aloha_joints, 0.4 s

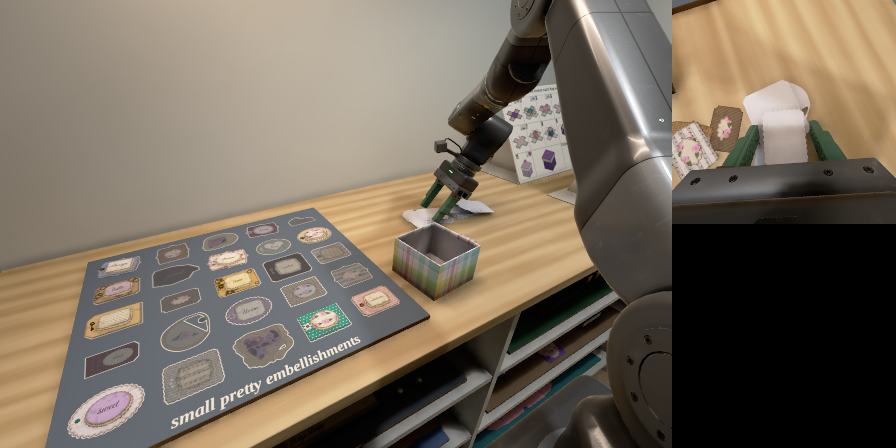R joints 33 64 54 32 71 -118, 621 -293 22, 21 46 -87, 95 -32 6, 65. Torso joints 461. Base. Camera 85 276 403, 77 -41 -49, -48 -88 -1
[0.568, 1.112, 0.934, 0.553, 1.232, -2.054, 0.59, 0.461, 0.000, 0.000, 0.000]

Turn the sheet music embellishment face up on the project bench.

[0.568, 1.113, 0.932, 0.553, 1.234, -2.054, 0.56, 0.461, 0.000, 0.000, 0.000]
